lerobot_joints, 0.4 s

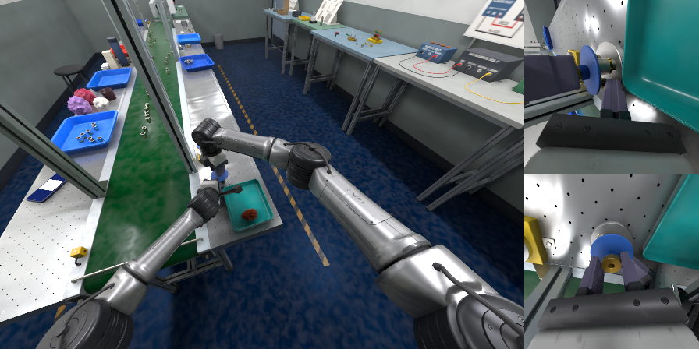R joints 80 21 -78 54 -102 91 116, 692 -193 73, 1 0 -100, -99 -11 0, 30. L joints 68 1 -87 67 -154 40 -36, 663 -158 24, 68 -48 -55, -45 31 -84, 0. Torso joints 205. Base. Head -38 50. Camera 222 -48 590, 51 -40 -77, -62 -79 0
{"right_j1.pos": 80.1, "right_j2.pos": 20.8, "right_j3.pos": -78.5, "right_j4.pos": 53.7, "right_j5.pos": -102.3, "right_j6.pos": 90.7, "right_j7.pos": 115.8, "right_grip.pos": 32, "left_j1.pos": 67.9, "left_j2.pos": 1.1, "left_j3.pos": -86.7, "left_j4.pos": 67.3, "left_j5.pos": -154.3, "left_j6.pos": 40.1, "left_j7.pos": -35.7, "left_grip.pos": 0, "t1.pos": 204.9, "forward.pos": 0.0, "left.pos": 0.0, "turn_left.pos": 0.0, "pan.pos": -38.1, "tilt.pos": 50.1}

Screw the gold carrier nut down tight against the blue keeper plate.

{"right_j1.pos": 79.0, "right_j2.pos": 20.6, "right_j3.pos": -76.3, "right_j4.pos": 53.9, "right_j5.pos": -104.2, "right_j6.pos": 91.6, "right_j7.pos": 149.4, "right_grip.pos": 0, "left_j1.pos": 67.6, "left_j2.pos": 1.0, "left_j3.pos": -87.2, "left_j4.pos": 67.1, "left_j5.pos": -154.1, "left_j6.pos": 40.3, "left_j7.pos": -35.9, "left_grip.pos": 0, "t1.pos": 204.3, "forward.pos": 0.0, "left.pos": 0.0, "turn_left.pos": 0.0, "pan.pos": -38.0, "tilt.pos": 50.1}
